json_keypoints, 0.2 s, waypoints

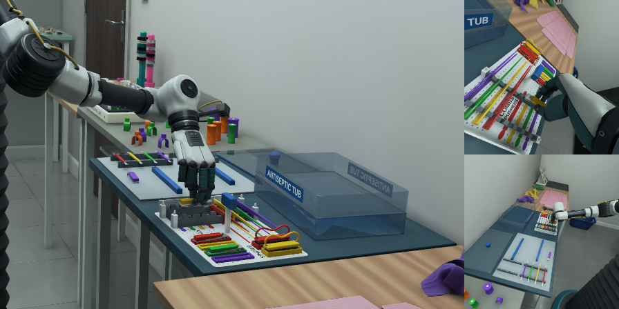R 260 -648 59, -5 3 -100, -31 -95 -1, 10, tips 15 35 124, 24 60 125, 6 60 126, -10 42 56, -22 42 51. Base. Camera -820 -1747 542, 71 66 -24, 69 -72 6
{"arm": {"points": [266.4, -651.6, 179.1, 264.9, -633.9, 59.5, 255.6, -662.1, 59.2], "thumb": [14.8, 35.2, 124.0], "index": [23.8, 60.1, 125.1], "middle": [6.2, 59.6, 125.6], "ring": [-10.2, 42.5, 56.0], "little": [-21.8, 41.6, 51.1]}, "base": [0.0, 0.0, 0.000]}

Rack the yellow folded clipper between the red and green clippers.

{"arm": {"points": [232.2, -704.9, 172.1, 231.3, -693.1, 52.3, 224.7, -712.0, 52.2], "thumb": [15.8, 45.2, 121.0], "index": [23.2, 54.6, 123.4], "middle": [5.7, 54.2, 123.3], "ring": [-10.5, 42.3, 56.3], "little": [-21.3, 41.2, 51.3]}, "base": [0.0, -0.1, 0.000]}
